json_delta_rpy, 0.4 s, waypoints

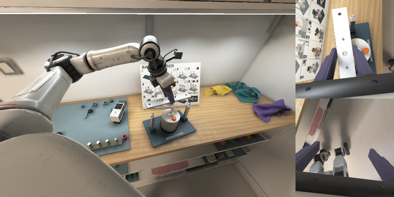R 361 -280 1129, 0 0 -100, -43 -90 0, 128. L 518 161 1046, 34 -25 -91, -59 -81 0, 40. Base. Head 33 40. Camera 142 46 1361, 64 42 -64, 54 -84 0

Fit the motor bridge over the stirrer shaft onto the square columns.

{"right": {"position": {"x": -0.3, "y": 0.2, "z": 0.0}}, "left": {"position": {"x": 1.1, "y": -1.9, "z": 0.2}, "rotation": {"roll": -0.6, "pitch": -0.2, "yaw": 0.1}, "grip": 0.23}}
